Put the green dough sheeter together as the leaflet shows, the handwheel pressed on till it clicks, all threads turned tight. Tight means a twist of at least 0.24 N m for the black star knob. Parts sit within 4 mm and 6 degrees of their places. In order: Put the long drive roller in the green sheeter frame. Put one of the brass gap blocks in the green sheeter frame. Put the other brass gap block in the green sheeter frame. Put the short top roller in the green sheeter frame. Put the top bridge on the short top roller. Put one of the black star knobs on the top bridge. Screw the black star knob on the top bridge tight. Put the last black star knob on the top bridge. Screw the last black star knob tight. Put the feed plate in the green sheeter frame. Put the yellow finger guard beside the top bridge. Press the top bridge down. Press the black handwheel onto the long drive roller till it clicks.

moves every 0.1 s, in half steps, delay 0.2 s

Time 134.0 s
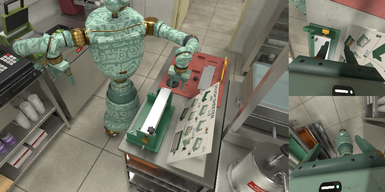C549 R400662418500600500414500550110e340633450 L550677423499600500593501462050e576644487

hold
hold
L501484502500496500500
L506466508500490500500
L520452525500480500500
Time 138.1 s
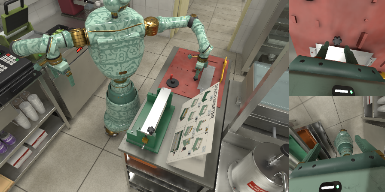C549 R399662418500600500414500550110e340633450 L601711490499600500547500588050e591644560

L496528505500532500500
L497536502500524500500
L498536501500514500500
L500528500
L500516500
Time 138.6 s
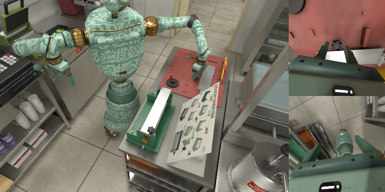C549 R399662418500600500414500550110e340633450 L600717490499600500569501573050e591645560

hold
hold
hold
L498498501500500500460
L498498501500500500460
L500498500500500500460
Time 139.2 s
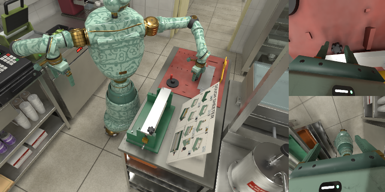C549 R399662418500600500414500550110e340633450 L600721490499600500570501571050e591645559

hold
L500492500
L500476500
L497450499500488500500
L494422499500468500500
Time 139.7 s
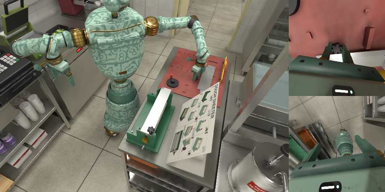C549 R399662418500600500414500550110e340633450 L600720490499600500570501571032e591645559

L489404491500448500500
L480396482500432500500
L468400471500422500500
L457408461501416502500
L446418452499414503500
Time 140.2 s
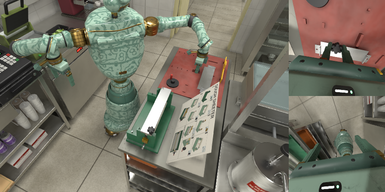C549 R399662418500600500414500550110e340633450 L597698488500600499536501593032e591643561

L439426445498410501500e515492432
L436438442500410500500e512484424
L434446441501410502500e508478420
L434454441501410502500e504474420
L432456439498408501500e497466417
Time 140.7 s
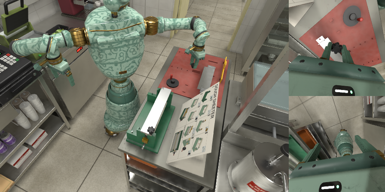C549 R399662418500600500414500550110e340632450 L583679474501600499459501591032e593641546

L432460439498410501500e493460422
L430464439498410501500
L429466437498410501500
L429470437498410501500
L427472436498410501500
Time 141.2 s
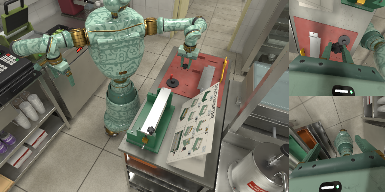C549 R399662418500600500414500550110e340633450 L565668458501600500405501532032e592632525

L422474432498410501500
L420480428498412501500
L417488428498416501500
L422504432497422502500
L434526441497432502500
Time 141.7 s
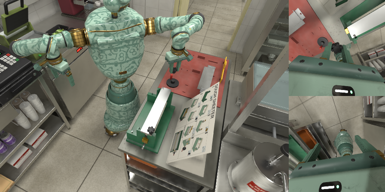C549 R399662418500600500414500550110e340633450 L545662440501600502412502453032e581617504

L452544458497446502500
L474556476498462501500
L492552491498476501500
L499538498
L501524502
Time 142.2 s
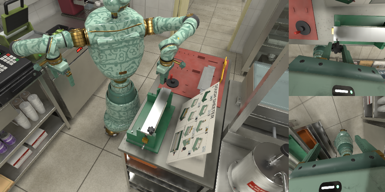C549 R399662418500600500414500550110e340633450 L532671429500600502446502416032e570613490

L499514503
hold
L500502500
L500500500
hold
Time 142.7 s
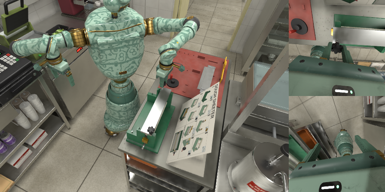C549 R399662418500600500414500550110e340633450 L532676429500600501448501415032e571616489

hold
L501500502
L503504501
L504510499
L504510499
L503508501498502501500
L501508502
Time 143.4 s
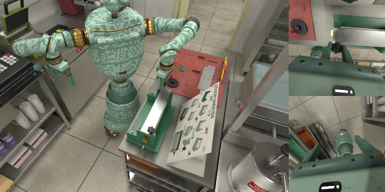C549 R399662418500600500414500550110e340633450 L533677428500600501448501415032e571617489

L499508503500500500500
L500508500
L500508500
L500510500
L501508502
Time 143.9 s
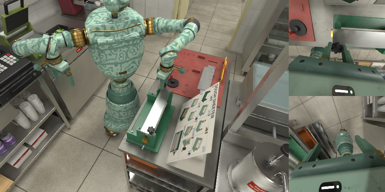C549 R399662418500600500414500550110e340633450 L533680428499600501447500415032e572619489

L500500500
hold
hold
hold
hold
hold
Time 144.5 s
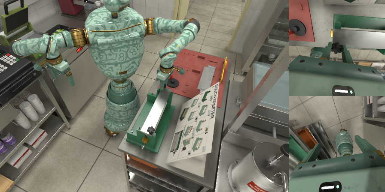C549 R399662418500600500414500550110e340633450 L533681429499600501447500415032e572619489

L501500502500508500500
L503500501500544500500
L503500501500584500500
L501500502500606500500
L501500502500608500500
L504500502500608500500
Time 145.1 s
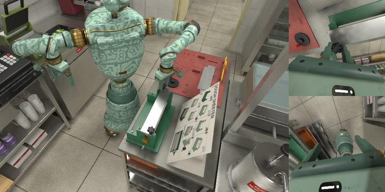C549 R399662418500600500414500550110e340633450 L533681428499600501418500443032e573622488

L504500502500608500500
L504500502500608500500
L504500502500610500500
L507500503500608500500
L507500503500608500500e502540496
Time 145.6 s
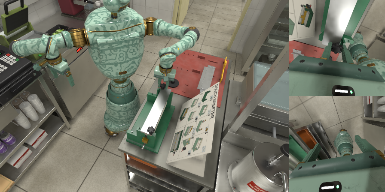C549 R399662418500600500414500550110e340633450 L532681428499600501408499538032e574631487

L508500502500608500500
L508500502500610500500
L508500502500610500500
L510500500500608500500
L509500499500608500500e494540494
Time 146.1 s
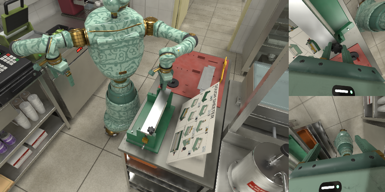C549 R399662418500600500414500550110e340633450 L532681429499600501482499598032e574640486

L509500499500608500500e494534494
L509500499498608501500e498516497
L508500497498610501500e500506500
L509500496498608501500e500504500
L508500497498610501500e500504500
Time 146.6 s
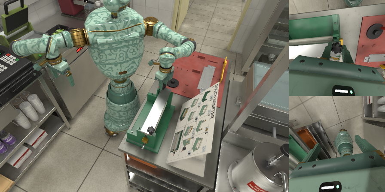C549 R399662418500600500414500550110e340633450 L532681429499600501573500569032e573648484

L507500496498608501500e501500502
L507500496498608501500e501498502
L507500496498610501500e501502502
L504500495498610501500e501502502
L504500495499608503500
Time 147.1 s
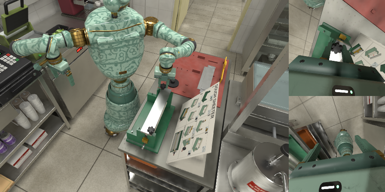C549 R399662418500600500414500550110e340633450 L533681429500600501597500476032e573648484

L502500496499608503500
L502500496499608503500
L501500497499602503500
L501500497499564503500
hold
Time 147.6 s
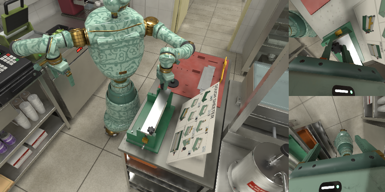C549 R399662418500600500414500550110e340633450 L533681429500600501541501409032e572652483

L500500500501504502500
hold
hold
L500500500500500500500
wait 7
L500500500500500500520
L500500500500496500500
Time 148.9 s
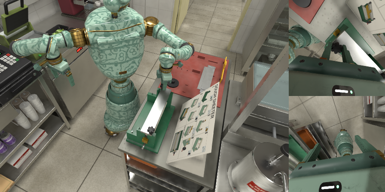C549 R399662418500600500414500550110e340633450 L533681429500600501514501401032e571654483

L500500500501486502500
L500500500501452502500
L500500500500414500500e513464508
L500498500499394498500
L501498502500388500500
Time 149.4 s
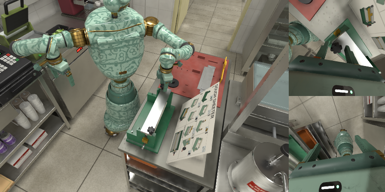C549 R399662418500600500414500550110e340633450 L533681428499600501529502404052e571653483

L501498502500388500500
L500498500500386500500
L500498500499386498500
L498498501499386498500
L499498503500386500500e503476505
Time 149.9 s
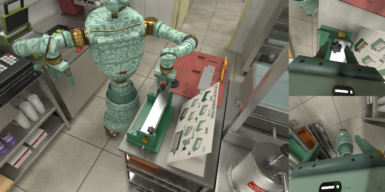C549 R399662418500600500414500550110e340633450 L533681428499600502596501473052e574642485

L501498502500386500500
L500498500500388500500
L500496500500386500500
L499498503500386500500
L500498500500384500500
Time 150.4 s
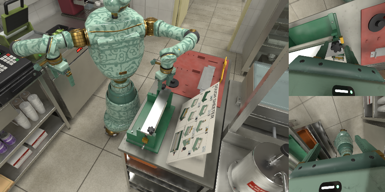C549 R399662417500600500414500550110e340633450 L533681428499600501571500570052e575633487

L500498500500388500500
L500498500500388500500
L498498501500386500500
L498498501500384500500
L501498502500386500500
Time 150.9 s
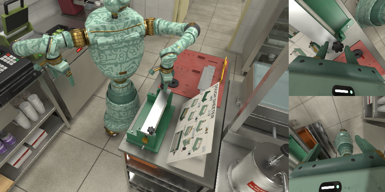C549 R399662418500600500414500550110e340633450 L533681428499600501475499597052e574624488

L501498502500388500500
L500498500500386500500e483458504
L498498501500386500500
L498498501500386500500
L501500502500386500500e488482501
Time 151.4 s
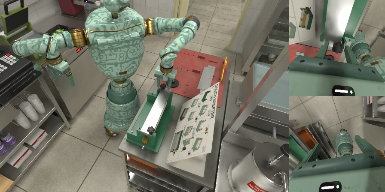C549 R399662418500600500414500550110e340633450 L533681429499600501407499536052e570614489

L502498499500386500500e498498501
L500500500500386500500e501500502
L498498501500386500500e498496501
L499498503500386500500e499500498
L499498503500386500500
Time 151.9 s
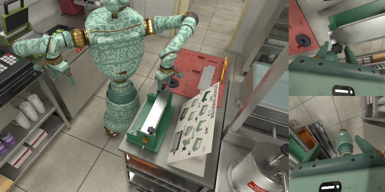C549 R399662417500600500414500550110e340633450 L533681428500600501429500430052e568610490

L500500500498394501500
L500500500498434501500
L501498502500474500500
hold
hold
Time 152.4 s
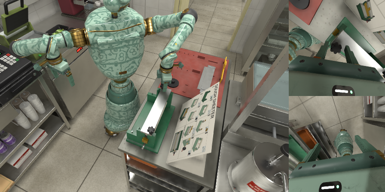C549 R399662418500600500414500550110e340633450 L533681428499600501512501401052e565606490

L498498501500500500460
L498498501500500500460
L500500500500500500465
hold
L501500497498508501500
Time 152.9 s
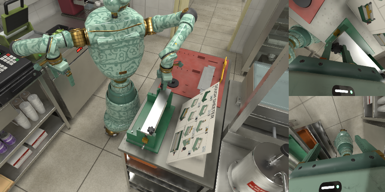C549 R399662418500600500414500550110e340633450 L533681429499600501514502401032e565606490

L501500497498546501500
L499500498500590500500
L499500498498612501500
L499500498498614501500
L500500500498616501500
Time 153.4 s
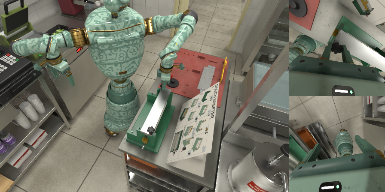C549 R399662418500600500414500550110e340633450 L533681429499600502482502402032e567609490

L501500502498616501500
L501500502498616501500
L502500503500614500500
L502500503500614500500
L503500505501614502500
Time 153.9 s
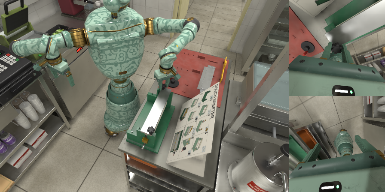C549 R399662417500600500414500550110e340633450 L533681428500600501406500466032e572619489

L505500504501616502500
L506500506500616500500
L508500504500614500500
L509500503500614500500
L509500503500614500500
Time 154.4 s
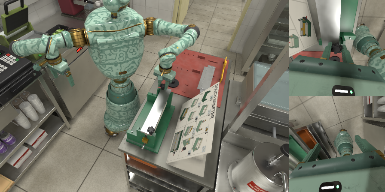C549 R399662417500600500414500550110e340633450 L532681428499600501424499565032e574629487

L510502500500614500500
L510502500500616500500
L512502499500612500500
L511502498500612500500
L511502498499614498500e496542493
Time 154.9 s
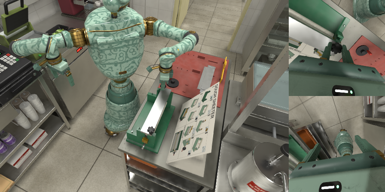C549 R399662418500600500414500550110e340633450 L532681429499600501519499598032e575638486

L509502496499614498500e493544493
L509502496497612499500e494538494
L508502494498614501500e496522498
L508502494498616501500e500506500
L506502494498614501500e500504500
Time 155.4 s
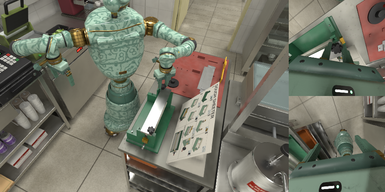C549 R399662418500600500414500550110e340633450 L532681429499600502594500534032e573647484

L506502494498612501500e500506500
L503502493498614501500e501504502
L501502494499614503500
L501502494499614503500
L499502496499606503500
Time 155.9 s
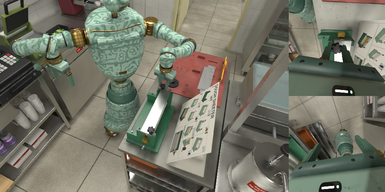C549 R399662418500600500414500550110e340633450 L533681429500600502576501435032e573648484

L501502497499568503500
L499502498
hold
hold
L500500500500500500500
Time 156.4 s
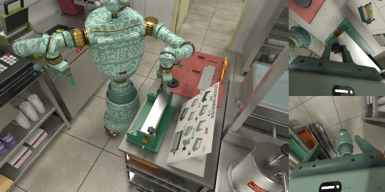C549 R399662418500600500414500550110e340633450 L533681429500600501514501401032e572653483

hold
hold
hold
L500500500500500500500
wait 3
L500500500501496502520
L499502498499486503500
L499502498499452503500
L498500501500414500500
L499498503502392499500
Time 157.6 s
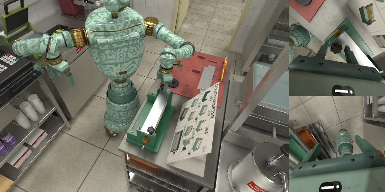C549 R399662418500600500414500550110e340633450 L533682428499600501521501402052e572653483

L501498502500388500500
L502498499500388500500
L500498500500386500500
L501498502499386498500
L499498503499386498500
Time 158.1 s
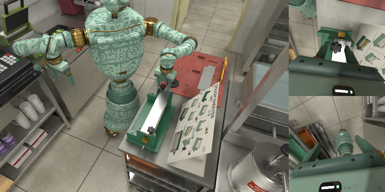C549 R399662418500600500414500550110e340633450 L533682428499600501593501463052e574644485

L498498501500386500500
L500498500500386500500
L500498500500386500500
L501498502500388500500
L501498502500386500500
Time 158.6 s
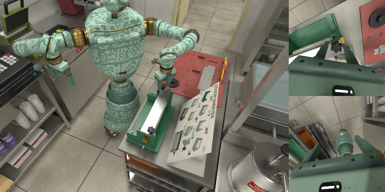C549 R399662418500600500414500550110e340633450 L533682428500600501578500563052e575634487

L498498501500386500500
L498498501500386500500
L500498500500386500500
L500498500500386500500
L501498502500386500500
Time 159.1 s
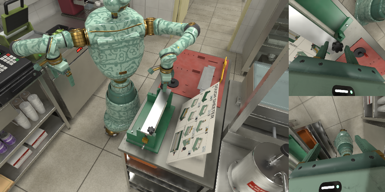C549 R399662418500600500414500550110e340633450 L533682429499600501485499599052e574625488

L499498503500386500500
L498498501500384500500
L500500500500384500500
L500500500500386500500
L501498502500386500500
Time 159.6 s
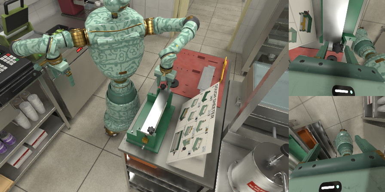C549 R399662418500600500414500550110e340633450 L533682429499600501411499546052e571616489

L501498502500386500500e491484501
L498498501500386500500e498496501
L500500500500386500500e501500502
L500498500498388501500e504502502
L499498503500388500500e499496503
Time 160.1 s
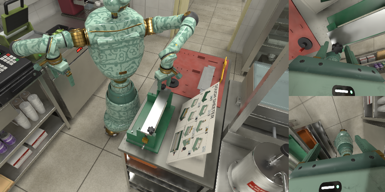C549 R399662418500600500414500550110e340633450 L533682428499600501423500437052e568610489

L499498503500386500500e496492501
L500500500500392500500
L500500500500432500500
L498498501500474500500
hold
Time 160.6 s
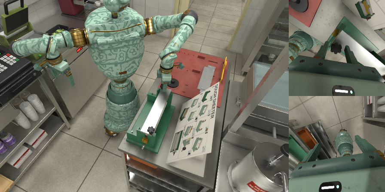C549 R399662418500600500414500550110e340633450 L533682428499600501510501400052e567608490

L501500502
hold
hold
L500498500500500500460
L500498500500500500460
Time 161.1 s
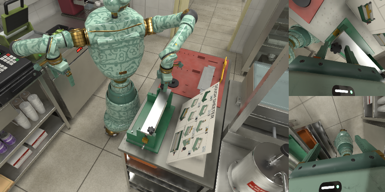C549 R399662418500600500414500550110e340633450 L533682429499600501514501401052e566607490

L498500501500500500460
L501500497499500498490
L501500497497526499490
L501500497498570501490
L501500497498602501500
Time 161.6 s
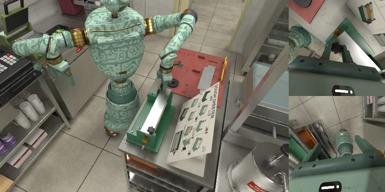C549 R399662418500600500414500550110e340633450 L533682429499600502515502401032e566607490

L499500498498614501500
L500500500498614501500
L500500500498614501500
L501500502498616501500
L501500502499616503500
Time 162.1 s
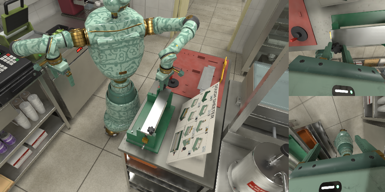C549 R399662417500600500414500550110e340633450 L533682428500600501428501431032e570615489

L502500503501614502500
L503500505501614502500
L505500504501614502500
L505500504501614502500
L508502504500614500500
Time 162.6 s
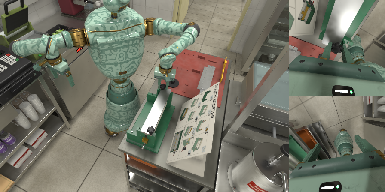C549 R399662417500600500414500550110e340633450 L532682428499600501404499529032e573625488

L508502504500614500500
L509502503500614500500
L509502503500616500500
L510502500500614500500
L510502500500614500500
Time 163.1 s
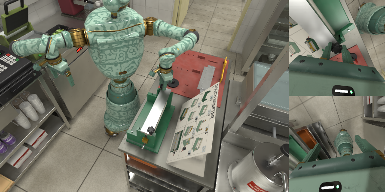C549 R399662418500600500414500550110e340633450 L532682429499600501477499597032e575634487

L512502499500616500500e497542492
L511502498500614500500e496544493
L511502498500614500500e493542493
L509502496497614499500e491538494
L509502496497614499500e496522498
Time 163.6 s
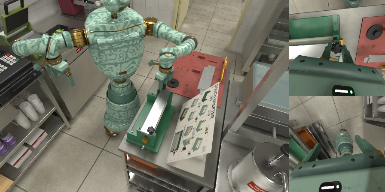C549 R399662418500600500414500550110e340633450 L532681429499600501565500576032e574644485

L508502494498614501500e500508500
L507502496498614501500e500504500
L506502494498616501500e501504502
L504502495498616501500e501504502
L504502495499614503500e500508500
